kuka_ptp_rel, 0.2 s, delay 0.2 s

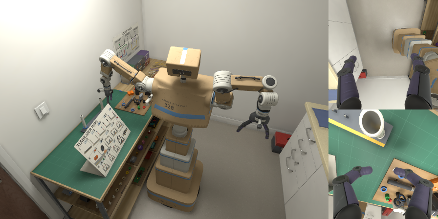R joints -7 128 -104 108 20 21 -112, -33 -645 109, 0 0 -100, -94 -34 0, 45, tips 0 -31 130, 0 30 131. L joints 143 -13 81 114 84 55 -109, 222 454 385, 0 0 -100, 0 -100 0, 126, tips 0 75 146, 0 -74 147. Torso joints 525. Base. Camera 1066 240 1164, -72 -25 -65, -34 94 1

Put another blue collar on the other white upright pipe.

R: PTP_REL {A1 0.04, A2 -0.16, A3 -0.01, A4 -0.25, A5 0.01, A6 0.12, A7 0.05}
R: GRIP(45.0)
L: PTP_REL {A1 0.04, A2 -0.20, A3 -0.05, A4 0.13, A5 0.04, A6 0.07, A7 0.04}
SET_base({forward 5.0, left 13.2, turn_left -4.58})
